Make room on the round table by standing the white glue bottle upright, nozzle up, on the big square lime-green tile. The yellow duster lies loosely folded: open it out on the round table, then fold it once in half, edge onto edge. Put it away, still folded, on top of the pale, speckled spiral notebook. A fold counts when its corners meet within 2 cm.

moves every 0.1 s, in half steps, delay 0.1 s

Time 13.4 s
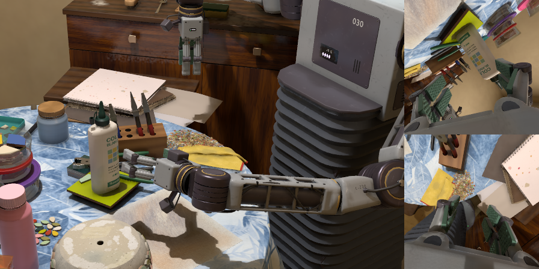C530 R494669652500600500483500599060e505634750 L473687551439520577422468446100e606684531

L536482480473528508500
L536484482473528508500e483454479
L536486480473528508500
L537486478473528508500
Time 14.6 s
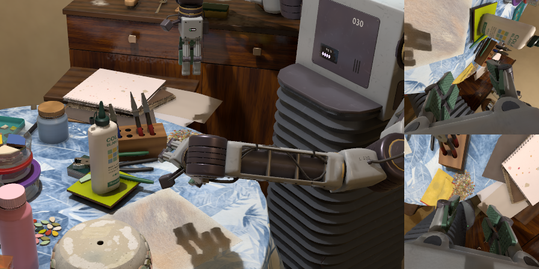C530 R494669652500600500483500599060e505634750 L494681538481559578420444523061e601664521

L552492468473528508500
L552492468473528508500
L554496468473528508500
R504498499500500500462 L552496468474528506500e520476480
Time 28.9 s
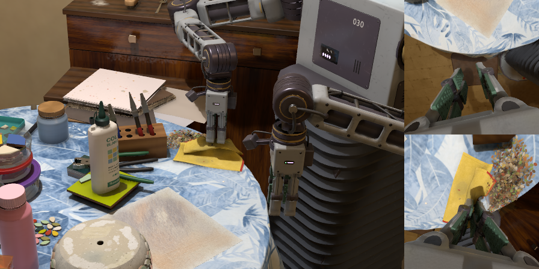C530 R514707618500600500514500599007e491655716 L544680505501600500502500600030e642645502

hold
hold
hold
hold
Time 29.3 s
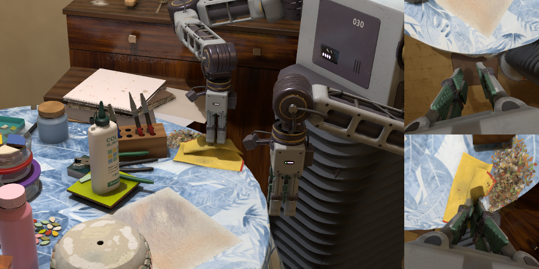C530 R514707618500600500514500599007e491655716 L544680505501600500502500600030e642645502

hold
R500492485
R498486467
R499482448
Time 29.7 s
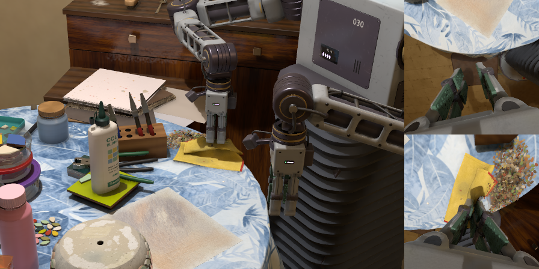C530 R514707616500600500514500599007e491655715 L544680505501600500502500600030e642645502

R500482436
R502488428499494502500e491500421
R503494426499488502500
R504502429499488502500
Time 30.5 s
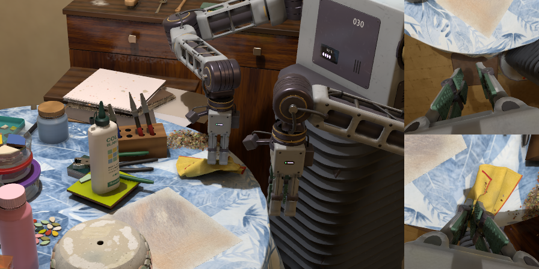C530 R514707587500600501504499600007e490657685 L544680505501600500502500600030e642645502

R501518438498502501500
R497520439498508499500
R496520443498512499500e516504446
R493518447498514501500e515500450
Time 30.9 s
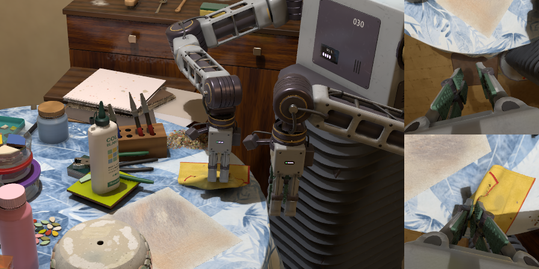C530 R514711574500600501507499600007e493659673 L544680505501600500502500600030e642644502

R490514450498514501500
R486512457498512499500
R484510465498510499500
R486508474498508501500
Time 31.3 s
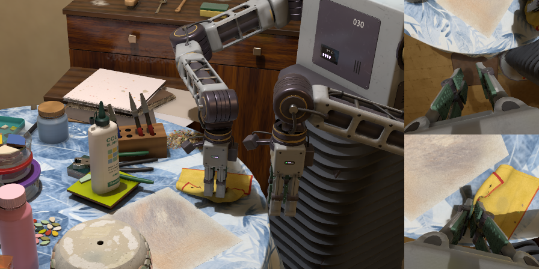C530 R512714564500600501515499599007e496659663 L544680505501600500502500600030e642645502

R490506481
R494502490499502502500
hold
hold
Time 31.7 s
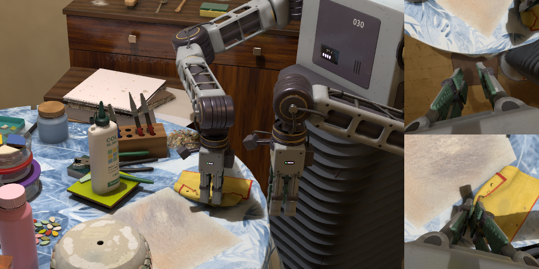C530 R510716560499600501519499598007e498660659 L544680505501600500502500600030e642645502

hold
hold
hold
hold
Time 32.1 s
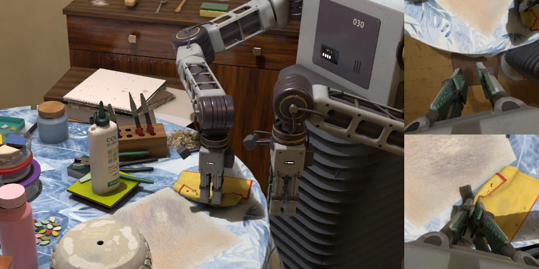C530 R510716560499600501519500598007e498660659 L544680505501600500502500600030e642645502

hold
hold
hold
hold
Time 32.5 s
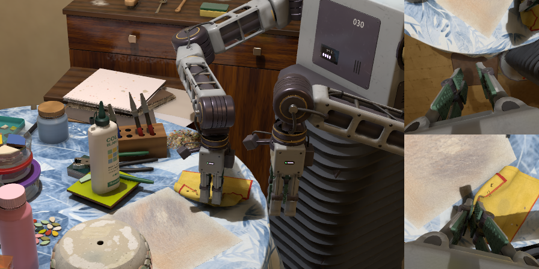C530 R510716560499600501519500598007e498660659 L544680505501600500502500600030e642645502

hold
hold
hold
hold
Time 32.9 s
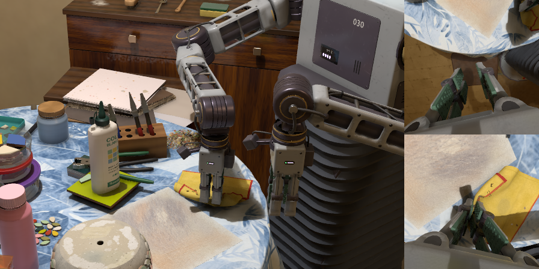C530 R510716560499600501519500598007e498660659 L544680505501600500502500600030e642645502

hold
hold
hold
hold
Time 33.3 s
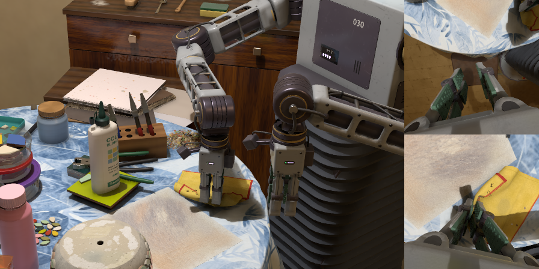C530 R510716560499600501519500598007e498660659 L544680505501600500502500600030e642645502

hold
hold
hold
hold
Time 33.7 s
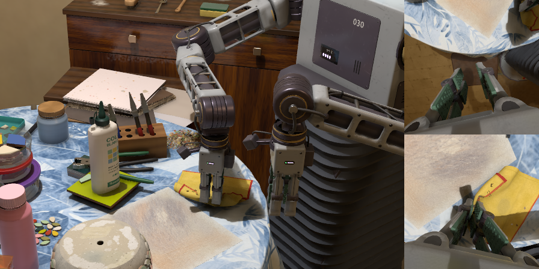C530 R510716560499600501519500598007e498660659 L544680505501600500502500600030e642645502

hold
hold
hold
hold
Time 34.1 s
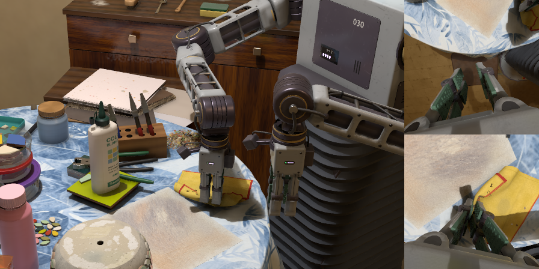C530 R510716560499600501519500598007e498660659 L544680505501600500502500600030e642645502

hold
hold
hold
hold
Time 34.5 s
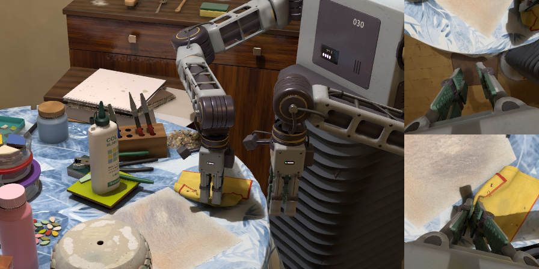C530 R510716560499600501519500598007e498660659 L544680505501600500502500600030e642645502

hold
hold
hold
hold
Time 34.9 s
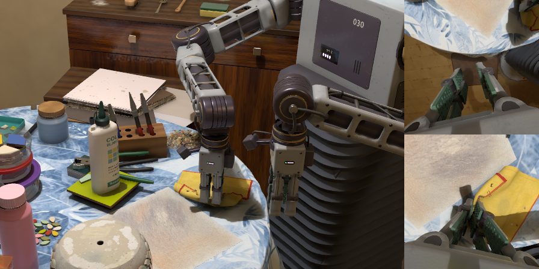C530 R510716560499600501519500598007e498660659 L544680505501600500502500600030e642645502

hold
hold
hold
hold
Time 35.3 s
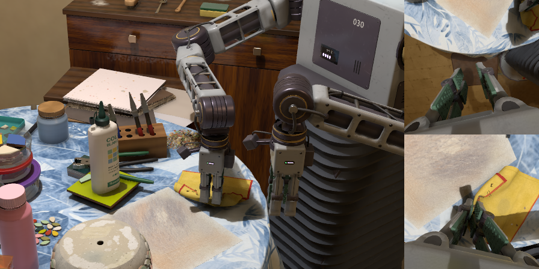C530 R510716560499600501519500598007e498660659 L544680505501600500502500600030e642645502

hold
hold
hold
hold
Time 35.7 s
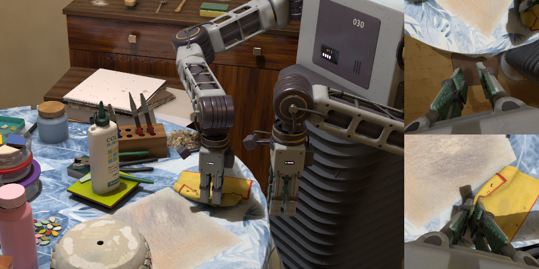C530 R510716560499600501519500598007e498660659 L544680505501600500502500600030e642645502

hold
hold
hold
hold
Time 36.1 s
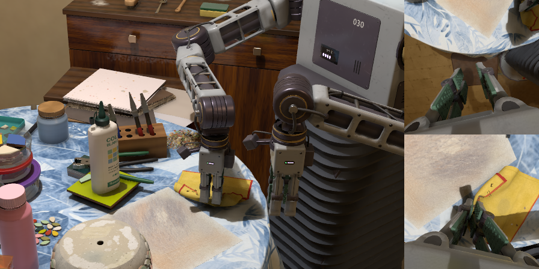C530 R510716560499600501519500598007e498660659 L544680505501600500502500600030e642645502

hold
hold
hold
hold
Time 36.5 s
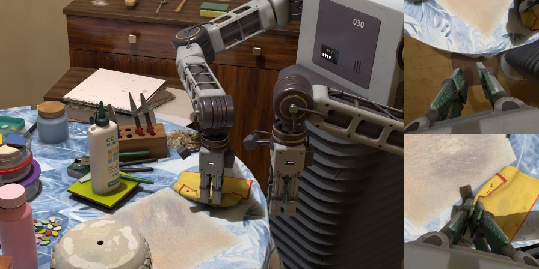C530 R510716560499600501519500598007e498660659 L544680505501600500502500600030e642645502

hold
hold
hold
hold
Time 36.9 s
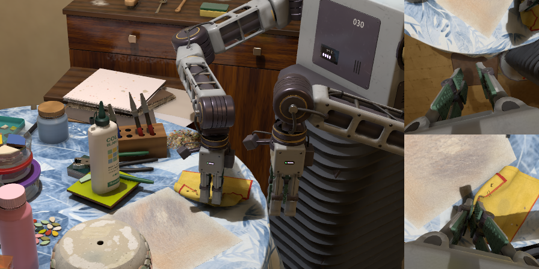C530 R510716560499600501519500598007e498660659 L544680505501600500502500600030e642645502

hold
hold
hold
hold
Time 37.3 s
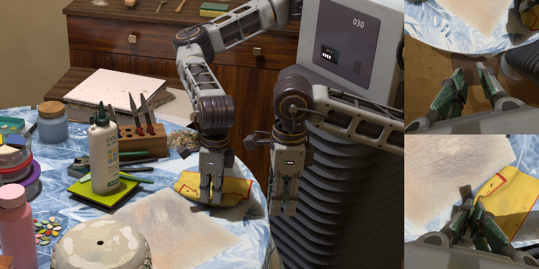C530 R510716560499600501519500598007e498660659 L544680505501600500502500600030e642645502

hold
hold
hold
hold
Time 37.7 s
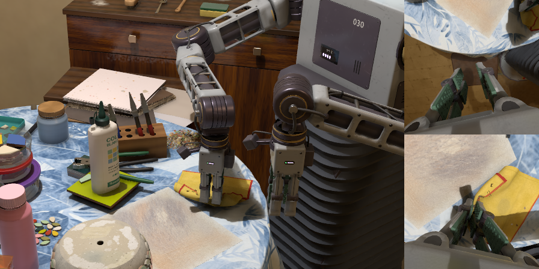C530 R510716560499600501519500598007e498660659 L544680505501600500502500600030e642645502

hold
hold
hold
hold
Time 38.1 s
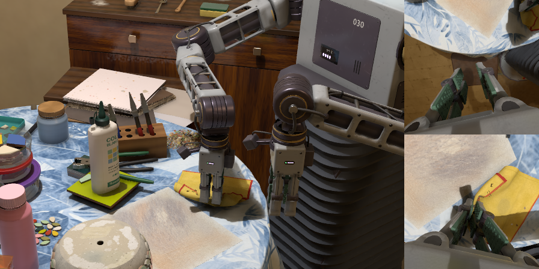C530 R510716560499600501519500598007e498660659 L544680505501600500502500600030e642645502

hold
hold
hold
hold
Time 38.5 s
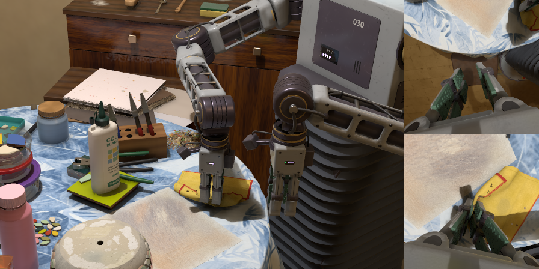C530 R510716560499600501519500598007e498660659 L544680505501600500502500600030e642645502

hold
R501498502498500499519
hold
R499498502
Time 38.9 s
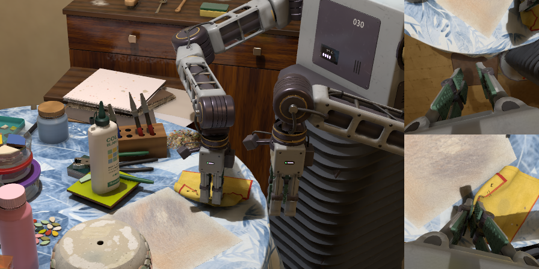C530 R510716560499600500519500598010e498660659 L544680505501600500502500600030e642645502

hold
hold
R501496502
hold
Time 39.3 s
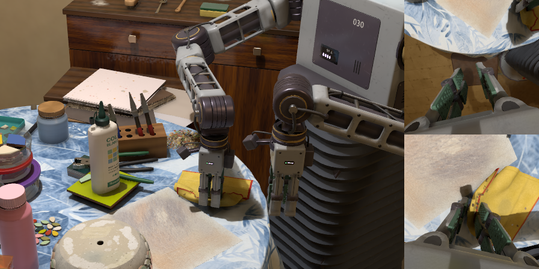C530 R510716559499600500519500598026e498660660 L544680505501600500502500600030e642645502

R501486502500498500500
R500472500501492498496
R498454499501482498500
R496440501498472499500
